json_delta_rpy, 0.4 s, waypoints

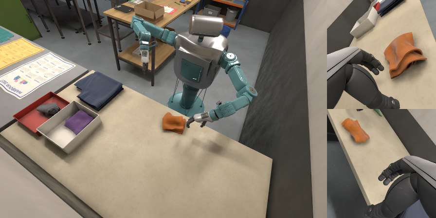R 489 -230 971, 3 2 -100, 84 54 3, 60, tips 15 9 124, 21 85 125, 4 84 125. L 653 272 895, 4 -7 -100, -56 82 -8, 68, tips 15 -5 125, 21 -88 125, 4 -89 125. Base. Camera 1210 332 1684, -55 -29 -79, -55 83 7

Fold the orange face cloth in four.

{"right": {"position": {"x": 0.1, "y": 0.0, "z": 0.2}, "thumb": {"thumb_x": 0.1, "thumb_y": -0.1, "thumb_z": 0.0}, "index": {"index_x": 0.0, "index_y": 0.2, "index_z": 0.0}, "middle": {"middle_x": 0.0, "middle_y": 0.2, "middle_z": 0.0}}, "left": {"position": {"x": 16.2, "y": -35.5, "z": -2.4}, "rotation": {"roll": 1.1, "pitch": 0.6, "yaw": -3.2}, "grip": 0.69, "thumb": {"thumb_x": 0.5, "thumb_y": -0.2, "thumb_z": -0.3}, "index": {"index_x": 0.5, "index_y": 0.5, "index_z": 0.0}, "middle": {"middle_x": -0.5, "middle_y": 1.3, "middle_z": 0.0}}, "base": {"forward": 0.2, "left": -0.2, "turn_left": 0.0}}
